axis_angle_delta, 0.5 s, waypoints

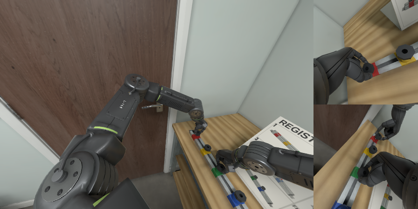R 473 22 57, -12 -16 -98, 62 76 -20, 16, tips 14 20 104, 12 59 105, 5 37 54, -8 34 49, -18 34 44. L 579 188 59, -19 6 -98, -93 32 20, 15, tips 10 -20 104, 16 -59 106, 6 -37 54, -8 -34 48, -18 -34 43. Base. Camera 116 64 548, 58 59 -57, 71 -70 0

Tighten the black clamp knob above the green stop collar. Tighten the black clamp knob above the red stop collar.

right position: 0.1 -0.1 0.0; rotation: 0.01 -0.01 -1.00 66.6; gripper: 0.1; thumb: 0.1 3.0 -1.2; index: 0.6 -3.0 -1.2; middle: 0.0 0.1 -0.1; ring: 0.0 0.2 -0.2; little: 0.0 0.2 -0.1
left position: 0.0 0.1 -0.1; rotation: -0.01 -0.01 -1.00 65.9; gripper: 0.0; thumb: 0.4 -2.2 -0.8; index: 0.0 2.3 -0.8; middle: 0.0 -0.1 -0.1; ring: -0.1 -0.1 -0.1; little: 0.0 0.0 0.0
